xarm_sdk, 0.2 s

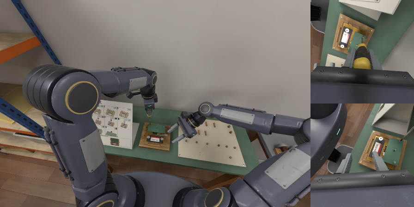R 346 -38 1016, -31 64 -70, 90 44 0, 52. L 448 103 1079, 0 -1 -100, 95 31 0, 31. Base. Camera 51 11 1590, 66 10 -74, 14 -99 0
right.set_servo_cartesian([346.0, -38.3, 1016.3, 179.8, -45.4, 116.1])
right.set_gripper_position(404)
left.set_servo_cartesian([448.4, 103.3, 1078.7, -179.7, 0.2, 107.8])
left.set_gripper_position(240)
base.move(0.0, 0.0, 0.0)

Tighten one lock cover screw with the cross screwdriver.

left.set_servo_cartesian([448.2, 103.6, 1074.2, -179.7, 0.2, 107.3])
left.set_gripper_position(0)
